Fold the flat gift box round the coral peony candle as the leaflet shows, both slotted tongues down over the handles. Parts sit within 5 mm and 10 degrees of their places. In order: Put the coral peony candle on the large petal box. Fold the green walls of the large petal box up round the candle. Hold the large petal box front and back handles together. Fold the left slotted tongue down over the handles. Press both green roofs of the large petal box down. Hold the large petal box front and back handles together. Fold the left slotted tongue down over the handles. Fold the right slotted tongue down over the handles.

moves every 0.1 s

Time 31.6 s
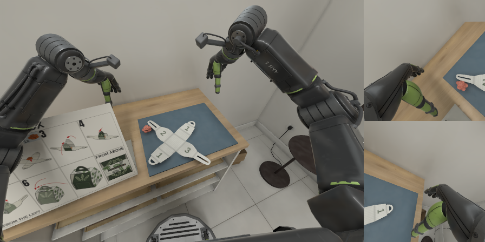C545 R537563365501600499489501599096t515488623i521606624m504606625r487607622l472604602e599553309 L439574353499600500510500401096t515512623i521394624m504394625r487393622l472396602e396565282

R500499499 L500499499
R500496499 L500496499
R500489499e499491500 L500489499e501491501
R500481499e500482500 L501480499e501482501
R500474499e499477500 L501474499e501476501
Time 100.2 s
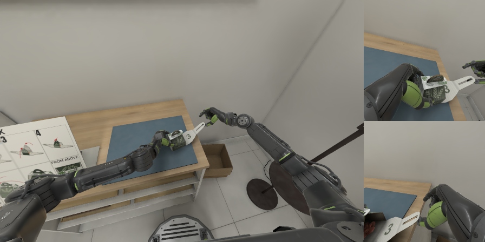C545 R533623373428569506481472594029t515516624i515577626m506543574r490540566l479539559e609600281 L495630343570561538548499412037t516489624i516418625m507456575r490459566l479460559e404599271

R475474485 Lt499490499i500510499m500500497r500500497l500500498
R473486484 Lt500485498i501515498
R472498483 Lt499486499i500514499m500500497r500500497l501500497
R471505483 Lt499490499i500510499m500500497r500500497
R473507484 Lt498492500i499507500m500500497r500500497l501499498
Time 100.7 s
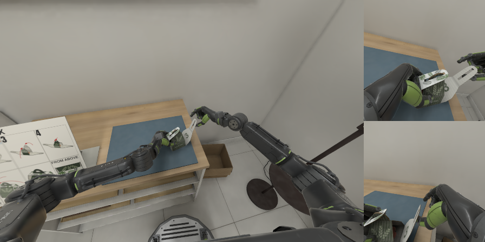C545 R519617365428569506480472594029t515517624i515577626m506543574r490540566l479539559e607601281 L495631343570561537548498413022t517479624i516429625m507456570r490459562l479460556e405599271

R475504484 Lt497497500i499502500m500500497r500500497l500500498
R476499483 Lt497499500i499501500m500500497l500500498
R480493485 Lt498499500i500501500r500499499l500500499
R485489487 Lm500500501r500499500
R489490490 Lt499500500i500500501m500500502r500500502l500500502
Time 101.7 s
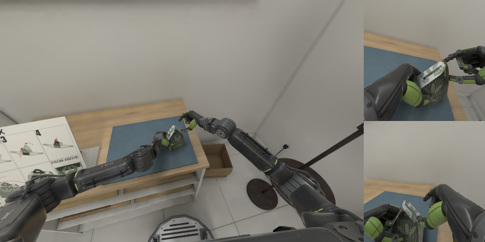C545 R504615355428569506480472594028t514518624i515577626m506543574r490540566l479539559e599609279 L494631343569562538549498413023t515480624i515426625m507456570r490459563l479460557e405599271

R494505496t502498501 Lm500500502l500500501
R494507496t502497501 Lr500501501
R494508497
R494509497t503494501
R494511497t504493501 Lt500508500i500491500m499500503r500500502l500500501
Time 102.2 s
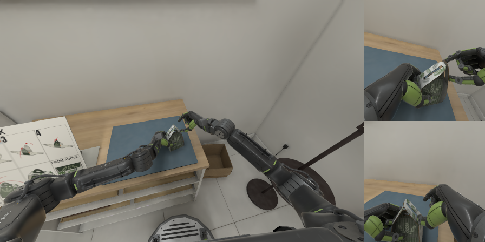C545 R504615355428569506480471594025t513520624i515577626m506543574r490540566l479539559e599609279 L494631343569562538549499413024t515480624i515426625m507456571r490460564l479460558e404599271

R494512497t504492501 Li500490500m499500504
R493512496t503491501
R493510496t503489502 Li500499500m500500505l500501501
Rt503487502
Rt503485502 Lm500500505
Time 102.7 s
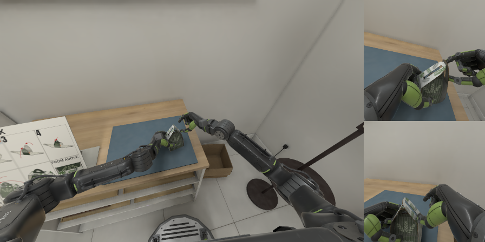C545 R504617355428569506480471594022t515523624i515577626m506543574r490540566l479539559e599609279 L493631343569562538549498413035t515488624i515418625m506457572r490460566l478461560e404599271

R493507496499501500500t503484502 Lt500497500i500504500m500500504
R495505498t503483501 Lt500494500i500504500m500500502r500500499l500500499
R497503500t503482501 Lt500490500i500508500m500500499r500500497l501499498
R500501501t503482501 Lt501488499i501511499m500500497l501499497
R504498501499501500500t503483501 Lt500502500i500499500m500499503r500500501l500500501
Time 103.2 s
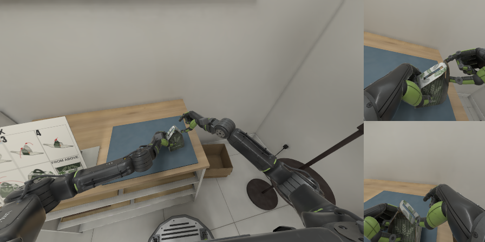C545 R505616356428569505481473594032t516513625i515577626m506543574r490540566l479539559e599609279 L494631343569562537549498413023t515480624i516428625m506456570r491460564l479460557e405599270

R509494503 Lm500500504
R513489505t501493499 L502498499500500500500t500505501i499494501m500501505l500500502
R515481506t500500499 Lt500503500i499497500m500500504
R514473505t498510500 Lt500501500
R508467502t498512500 L500499500t500499500
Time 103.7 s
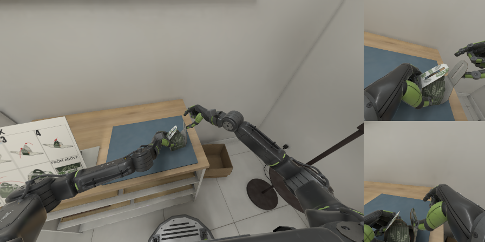C545 R512607359428569506482473595037t516508625i515577626m506543574r490540566l479539559e603604281 L495631343569562537549498413032t515485624i515421625m506457576r491460566l479461560e405599271

R500467499t498510500
R492477495 Lt500496500i500503500m500500499
R484490492 Lt500492499i501508500m500500497r500500498l500500498
R475496487 Lt500487498i501512499r500500497
R471497484t500501500 Lt500491499i501509499m500500497l501500497
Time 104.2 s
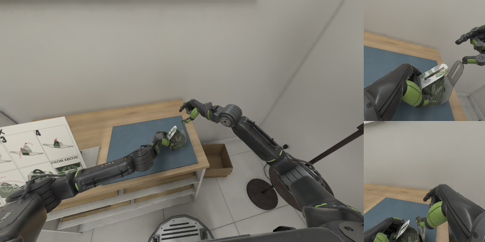C545 R504599355428569505481473594030t515516625i515577626m506543574r490540566l479539559e600603285 L495631343569562537549498413021t515478624i515427625m506457573r491460564l479461558e405599271

R480499489 Lt500493499i500506499m500500497r500500497
R492500495 Lt500497500i500503500m500500497r500500497l501500498
Lt500498500i500502500m500500497l500500498
R501499499 Li500501500m500500497r499499498
Lm500500499r499499500
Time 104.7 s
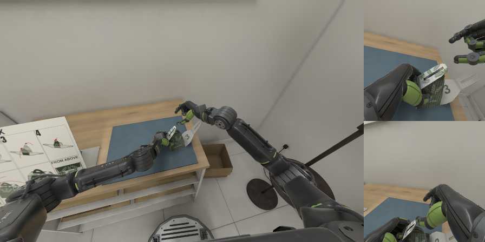C545 R500599353428569505481473595029t515516625i515577626m506543574r490540566l479539559e596605286 L495631343569562537549498413019t515477624i515428625m506456568r490460560l479460555e405599271

Lt501499500l500500501
Li500501500m500500502r500500502
R501499499 Lm500500502r500500502l500500502
Lt500499500m500500502r500500502
Li500501500m500500502
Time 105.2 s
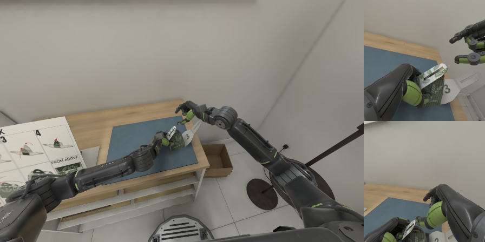C545 R501599353428569506481473594029t515516625i515577626m506543574r490540566l479539559e597605286 L495631343569562537549498413020t516478624i515428625m506457570r490459563l478460557e405599271

Lt500499500r500500501l500500501
Lt500499500r500500501
Li500501500m500500501
R504505498497499500500t500505500i500494500 Lr500500501l501500501
R512516497491497501500e514492497 Lm500500501
R515523497487495502500t500505500i500494500 Li500501500
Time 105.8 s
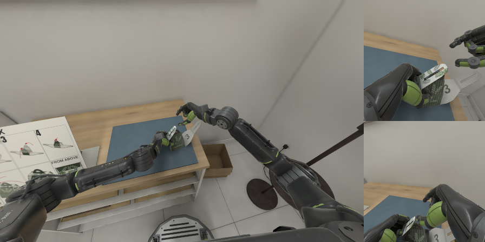C545 R503603352428569500480479596024t515520625i515573626m506543574r490540566l479539559e600604285 L495631343569562537549498413021t516478624i515427625m506457572r490459564l479461558e405599271

R513524497487494502500t500505500i500494500
R507522496488493502500t500505500i500494500
R500520495489493502500t500505500i500494500
R495518495490493502500t500505500i500494500
R491516494492494502500t500506500i500494500
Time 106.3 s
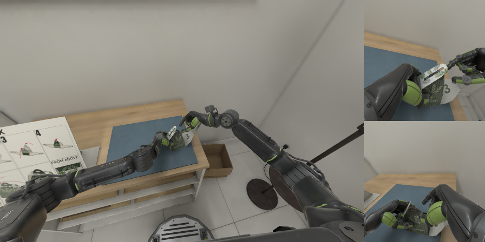C545 R505615350427564476468499595013t515526625i515565626m506543574r490540566l479539559e601602285 L495631343569562537549498413021t516478624i515427626m506457572r490459564l479461558e405599271

R489512493495496501500t500506500i501494500
R490508493t500505500i501493500 Lt499499500
R492504495t500506500i501494500
Rt500506500i501493500
Rt500506499i501493499
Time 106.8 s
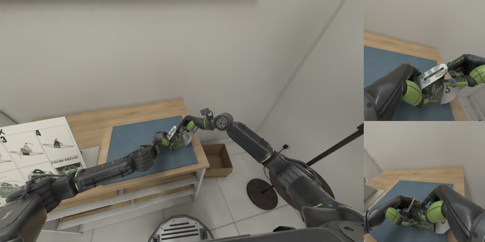C545 R501619347427562470465503593000t515535625i516556626m506543574r490540566l479539559e598604285 L495631343569562537549498413021t515478625i515427626m506457572r490459564l479461558e405600271

R500499499t500506500
Rt500505499i500499499
R500499498t500505498i501493498
Rt501513494i502483493m500500497r500500497l500500498 Lt500499500
Rt503521491i505473488l501500497
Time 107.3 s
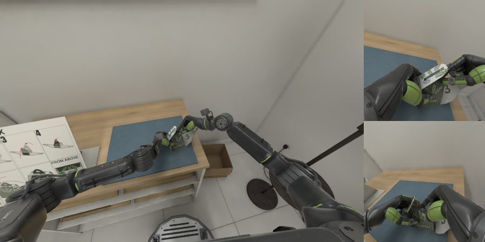C545 R501619347427562471465503594000t515539624i516553626m506543574r490540566l479539559e599604285 L495631343569562537549498413022t515479625i515427626m506457572r490459564l479461558e405599271

Rt503523490i506473487m500500497r500500497
Rt503524489i505475487m500500497r500500497l501501497
Rm500500497r500500497
Ri505476488m500500497r500500497l500500498
Rm500500497r500500497l500500498
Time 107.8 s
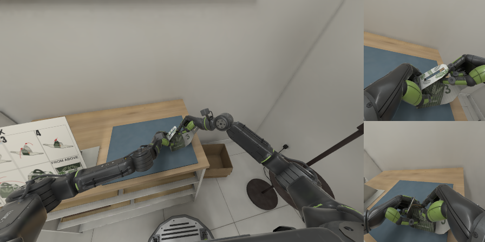C545 R501619347427562471465503594000t515540624i517551625m506543568r490540560l479540554e599604285 L495631343569562537549498413022t516479625i515427625m506457572r490459564l479461558e405599271

L500498499500501500500t500499500
Rt503523490i505475487m500500497r500501497l500501498 L500496499500503500500t499500500i500501500
L499493499500504500500t500502500i500498500
Rm500500497l500501498 L499490498500504500500t500504500i500495500
Rm500501498r500501499 L494487496t500510500i500490500
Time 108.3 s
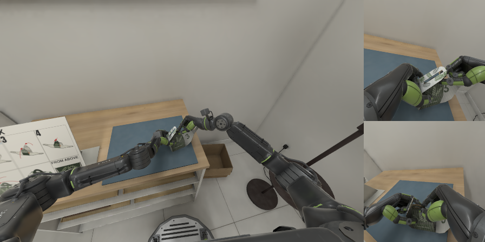C545 R501619347427562471465503594000t515539624i517551625m506544564r490541557l478541552e599604285 L494628343571562533544498410027t515482625i515424626m506457572r490459564l479461558e403597271

L483483492i500492500m500500501r500500501l500500501
L470484486502498502500t500506500e475485484
Rm500501499r499501499l500501500 L459492479504494506500m500500502e473487476
L457499478506491510500e478493473
L462504482507490511500t500499500e485498476
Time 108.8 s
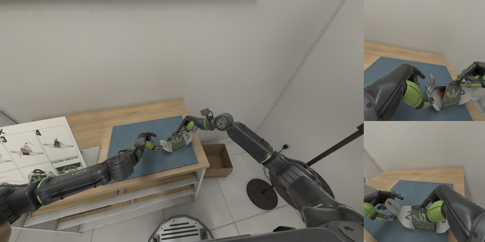C545 R501619347427562471465503594000t515539624i517551625m506545562r490543556l478542551e599604285 L476624335561566544552509415037t515490625i515418626m506457574r490459565l479461559e392591261

L471505494507491511500
L482504509507491511500
L491501514506493509500
L497500508
L499499501501499501500
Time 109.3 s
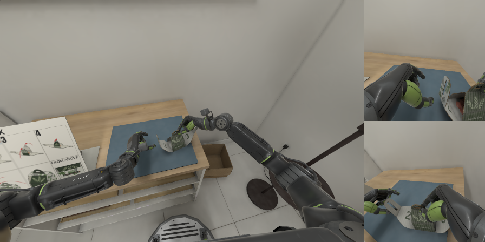C545 R501619347427562470465503594000t515539624i517551625m506545562r490543556l478542551e598604285 L467626338546569556559524423036t515488625i515418626m506457574r490459565l479461559e392593259

hold
L501499498
R500500499 L503500497501498501500t500496500i500505500
R500501500 L505502494501496502500
R500502499 L508502492501495502500
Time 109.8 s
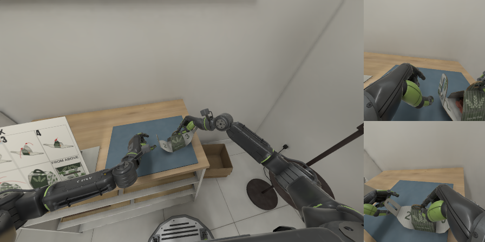C545 R501620347427562471465503594000t515539624i517551625m506545562r490543556l478542551e599605285 L469627337542569559562526426031t515485625i515422626m506457574r490459565l479461559e394595260

R501503499 L510501493501495501500t500498499i500503499
R501504499 L510501495501496501500t500489498i501511498m500500498r500500499l500500499
R500504499 L510500498501497501500t500496499i500505499m500500499r500501500l500501500
R500503499 L512496502t500502500i500497501m500499500r500501501
L517489506i499493501m500500501r500500501l500500501e515503516
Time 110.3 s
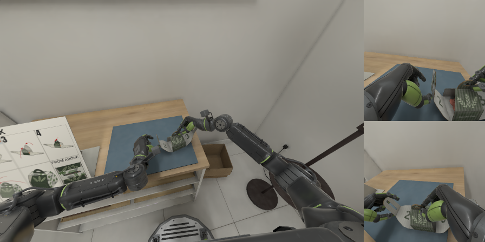C545 R501621348427562471465503594000t515539624i517551625m506545562r490543556l478542551e598605285 L474626337538569562565528429025t515481624i516426625m506456574r490460566l478461559e400601263

L520486508m500500501e517502520
L521487509
L519490508
L515493507
L509496504
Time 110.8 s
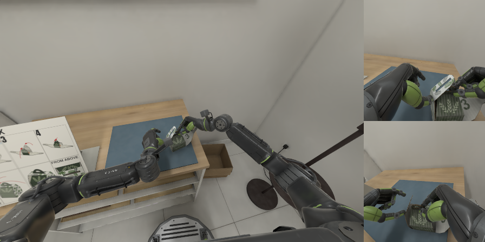C545 R501621347427562471465503594000t515539624i517551625m506545562r490543556l478542551e598605285 L484621341538569562565528429029t515484624i515423625m506457574r490460566l478461560e409603271

R500501499
hold
L500499499
hold
L502497500
L505493501
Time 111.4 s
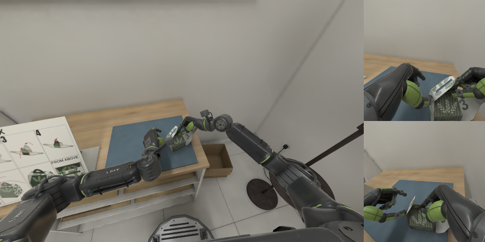C545 R501621347427562471465503594000t515539624i517551625m506545562r490543556l478542551e598605285 L485621341538569562565528429029t515484624i515423625m506457574r490460566l478461560e410603272

L507491502
L507492503
L505496502
L504498501
L503500501
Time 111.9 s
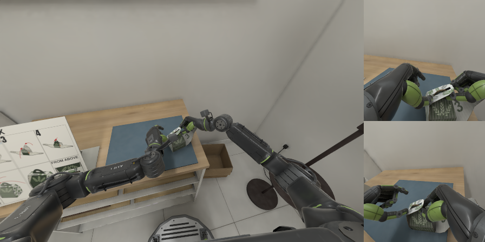C545 R501621348427562471465503594000t515539624i517551625m506545562r490543556l478542551e598605285 L488618343538569562565528429029t515484624i515423625m506457574r490460566l478461560e413603275

L501500500
hold
hold
Rt502512496i502487495 Lt500501501
Rt500501500i500499500
Rt500498500i500502500
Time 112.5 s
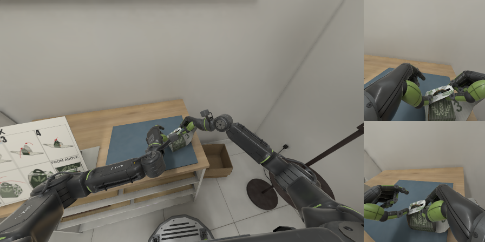C545 R501621348427562471465503594000t515539624i516552626m506545562r490543556l478542551e598605285 L488618343538569562565528429028t515483624i515423625m506457574r490460566l478461560e414603275

Rt500496500i500504500
Rt500489500i499512499m500499503r500499502l500499501
Rt500475499i498530498m500499506r500499504l501498505
Rt500478500i499534496m500500507l500499503
Rt500489500i499516499m500499506r500499506l501498505 Lt499502500
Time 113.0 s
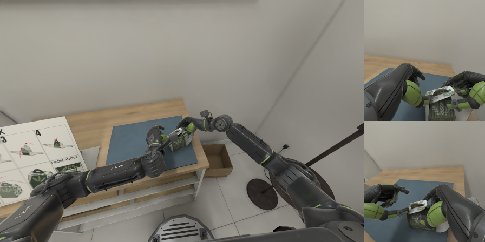C545 R501621347427562471465503594028t515518624i515577625m506544568r490541560l478540554e598605285 L488618343538569562565528429028t516483625i515423625m506457574r490460566l478461560e414603275

Ri500500501m500500505l501499504
Rm500499504r500499505
Rm500500503r500500502
Rr500500502l500500502
Rl500500501 Lt498502499
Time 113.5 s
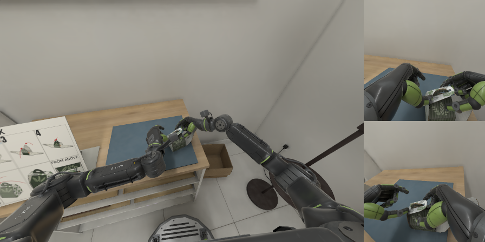C545 R501621347427562471465503594030t515516624i515578626m506544574r490540565l479539559e598605285 L488618343538569562565528429029t516483625i515423625m506457574r490460566l478461560e414603275

L501500499
hold
R500498499
L500500500
Lt498503501
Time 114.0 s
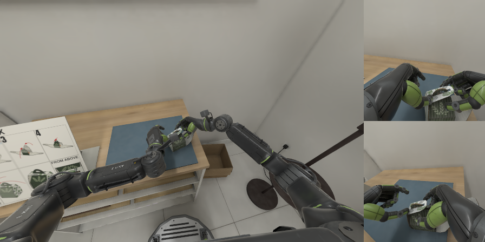C545 R501621347427562471465503594029t515516624i515578626m506544574r490541566l479539559e598605285 L488618343538569562565528429029t515483624i515423625m506457574r490460566l478461560e414603275

R500498499 L501500500
hold
R501497500 L502502500e502498503
R502496500
R505489502 L502503501t498504500
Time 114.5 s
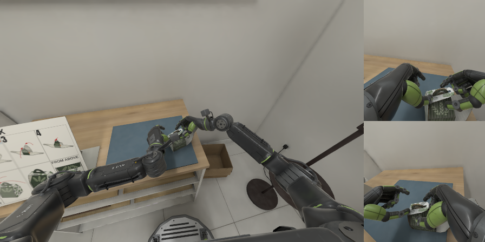C545 R502620348427562470465503594029t515516624i515578626m506544574r490541566l479539559e599605285 L489618343538569562565528429028t515482624i515423625m506457574r490460566l478461560e414603276

R509477504 L502503501
R515467508502499500500 L502503500t498505500
R521462512506497500500 L502503500
R529466517509499500500 L501504500
R538476523511504499500 Lt497506501
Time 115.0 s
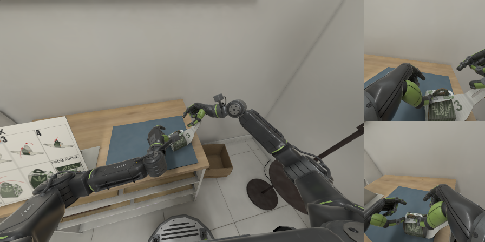C545 R513604355428565476464494593029t515516624i515578626m506544574r490541566l479539559e604598288 L489619344538569562565528429028t517482624i515423625m506457574r490460566l478461560e415603276

R543490525513508498500 Lt496506501
R544503525514509499500
R536515521512508499500 Lt495507500
R523525515510507499500
R507529506508505500500 L501504500t494507500
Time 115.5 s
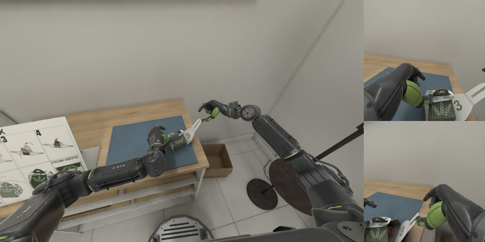C545 R531611368427569502478474594029t515516624i515578626m506544574r490541566l479539559e610598281 L489619344538569562565527429028t517482624i515423625m506457574r490460566l478461560e414603276

R493529497 Lt494508500
R489521495
R493510497 Lt494508500
R498502499
Lt493509500
hold
